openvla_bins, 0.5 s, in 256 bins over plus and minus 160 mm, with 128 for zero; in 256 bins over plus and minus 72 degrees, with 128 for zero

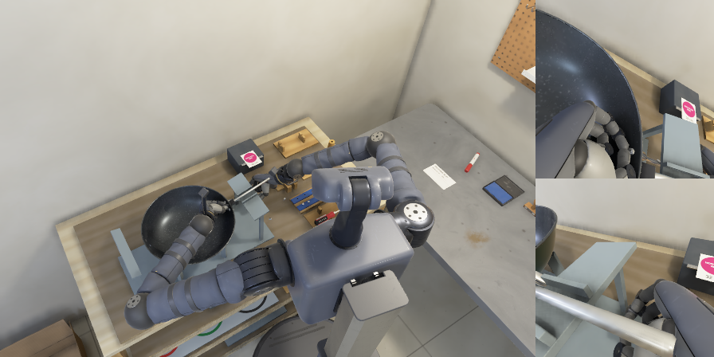R -58 78 1693, -42 86 30, -68 -52 53, 0, tips 18 40 106, 19 55 107, 7 45 63, -11 43 56, -22 42 51. L -153 92 1585, 67 -13 73, 74 17 -65, 0, tips 17 -40 105, 19 -53 108, 6 -44 68, -10 -42 60, -21 -40 55. Base. Camera 1478, 2 -62 -78

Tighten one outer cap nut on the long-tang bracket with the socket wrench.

128 128 128 128 128 128 0 128 128 128 128 128 128 128 128 128 128 128 128 128 128 128 126 129 126 128 128 128 11 128 130 128 127 123 128 128 127 130 128 129 132 127 128 129 128 128 128
